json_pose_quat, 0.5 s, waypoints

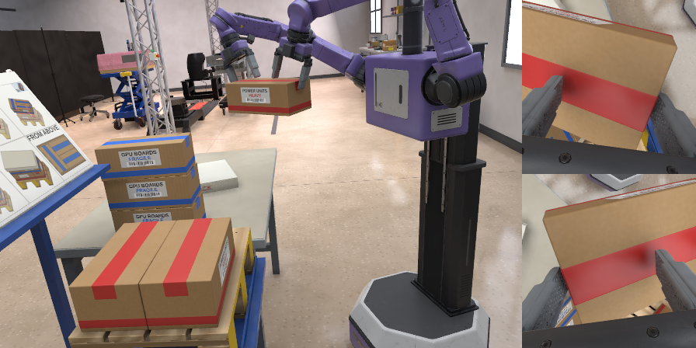R 554 -223 429, -22 28 -94, -55 76 35, 94. L 450 -77 426, 21 -27 -94, -55 76 -34, 94. Base. Camera 874 1180 565, -22 -92 -32, -96 26 -9
{"right": {"position": [0.554, -0.223, 0.429], "rotation": [0.062, 0.303, -0.936, -0.168], "gripper": 0.094}, "left": {"position": [0.450, -0.077, 0.426], "rotation": [0.057, -0.305, 0.937, -0.163], "gripper": 0.094}, "base": [0.000, 0.000, 0.000]}

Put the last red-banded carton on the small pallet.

{"right": {"position": [0.546, -0.211, 0.435], "rotation": [0.063, 0.311, -0.929, -0.189]}, "left": {"position": [0.452, -0.084, 0.433], "rotation": [0.063, -0.309, 0.930, -0.187]}, "base": [0.033, 0.001, 0.054]}
